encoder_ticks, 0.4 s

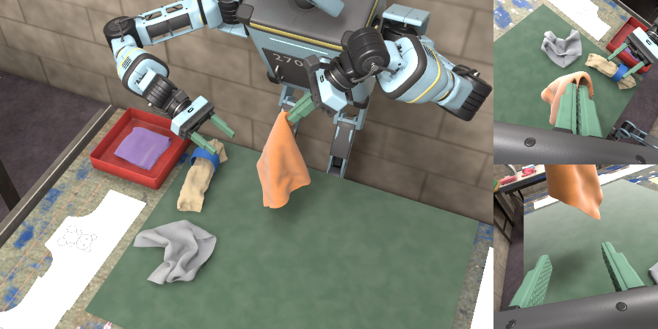R joints 103 53 -74 113 121 -31 -39, 510 -63 1045, 20 93 -30, 98 -21 -2, 61. L joints 139 41 -69 86 111 -84 -5, 553 149 1259, 33 -58 -75, -87 -50 1, 2. Torso joints 393. Base. Camera 1406 489 2158, -58 -31 -75, -44 90 -3
3214,2653,1208,3335,3429,1690,1603,61,3630,2514,1263,3026,3313,1096,1988,2,393,0,0,2048

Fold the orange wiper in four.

3267,2664,1138,3384,3315,1773,1746,61,3654,2519,1234,3079,3237,1121,2146,0,393,0,0,2048
